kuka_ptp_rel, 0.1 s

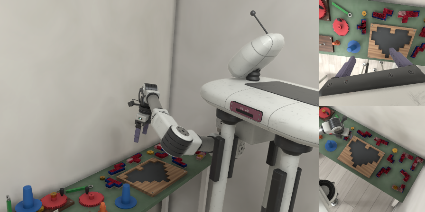R joints -108 104 67 120 73 98 -58, 529 291 270, 11 10 -99, 68 -73 0, 99. Torso joints 617. Base. Camera -638 884 814, 83 -48 -29, -49 -87 6

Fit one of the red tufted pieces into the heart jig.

PTP_REL {A1 2.30, A2 -0.18, A3 1.51, A4 2.16, A5 2.19, A6 -2.29, A7 -2.38}
GRIP(74.0)
